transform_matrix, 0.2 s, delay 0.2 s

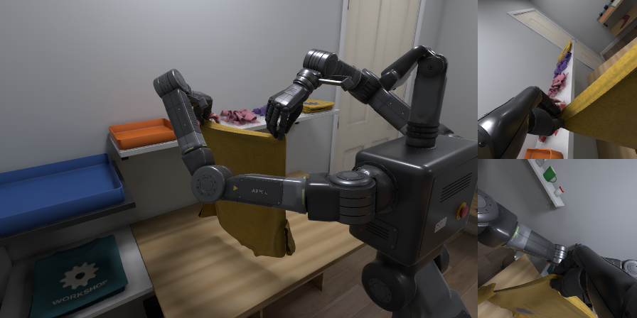R 241 241 1295, 23 19 -96, -25 96 13, 0, tips 14 36 125, 20 49 125, 4 49 126, -13 47 122, -28 49 109. L 559 325 1295, 45 -19 -87, -30 89 -34, 0, tips 15 -39 125, 20 -52 126, 4 -49 126, -12 -47 122, -28 -49 109. Base. Camera -305 694 1493, 81 -47 -35, -52 -85 -5
right matrix: -0.942 -0.246 0.230 0.241 -0.205 0.961 0.187 0.241 -0.267 0.128 -0.955 1.295; gripper: 0.000; thumb: 0.014 0.036 0.125; index: 0.020 0.049 0.125; middle: 0.004 0.049 0.126; ring: -0.013 0.047 0.122; little: -0.028 0.049 0.109
left matrix: -0.842 -0.301 0.447 0.559 -0.417 0.889 -0.188 0.325 -0.341 -0.345 -0.874 1.295; gripper: 0.000; thumb: 0.015 -0.039 0.125; index: 0.020 -0.052 0.126; middle: 0.004 -0.049 0.126; ring: -0.012 -0.047 0.122; little: -0.028 -0.049 0.109
base: 0.000 0.000 0.000

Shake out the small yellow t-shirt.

right matrix: -0.946 -0.238 0.222 0.240 -0.198 0.962 0.187 0.246 -0.258 0.133 -0.957 1.293; thumb: 0.017 0.057 0.117; index: 0.020 0.037 0.121; middle: 0.005 0.043 0.123; ring: -0.013 0.048 0.122
left matrix: -0.843 -0.292 0.453 0.560 -0.408 0.894 -0.184 0.325 -0.351 -0.340 -0.872 1.292; thumb: 0.017 -0.059 0.118; index: 0.019 -0.040 0.121; middle: 0.005 -0.042 0.123
